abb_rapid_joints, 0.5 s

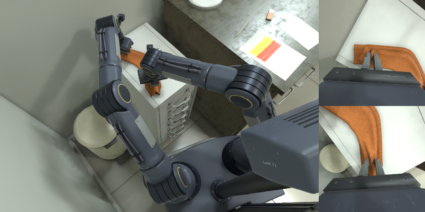R joints -62 49 -28 77 -5 62 50, 472 105 645, 24 -4 -97, -14 -99 0, 19. L joints -1 50 12 48 -20 72 -34, 673 169 644, 21 -19 -96, -68 -73 0, 9. Torso joints 127. Base. Camera 1 231 1456, 40 -13 -91, -35 -94 -2
T_ROB_R: MoveAbsJ [-61.6,49.0,-28.2,76.9,-5.4,61.6,49.8], vmax, fine, tool0;
T_ROB_R: g_MoveTo 19.1;
T_ROB_L: MoveAbsJ [-0.6,50.1,11.5,48.3,-19.7,71.8,-33.6], vmax, fine, tool0;
T_ROB_L: g_MoveTo 9.0;
Set_torso [126.7];
Set_base [0.0,0.0,0.0];

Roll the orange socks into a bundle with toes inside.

T_ROB_R: MoveAbsJ [-61.6,48.9,-28.3,76.7,-5.4,62.0,49.7], vmax, fine, tool0;
T_ROB_R: g_MoveTo 43.9;
T_ROB_L: MoveAbsJ [-0.1,51.8,11.5,44.5,-19.6,73.6,-35.0], vmax, fine, tool0;
T_ROB_L: g_MoveTo 39.9;
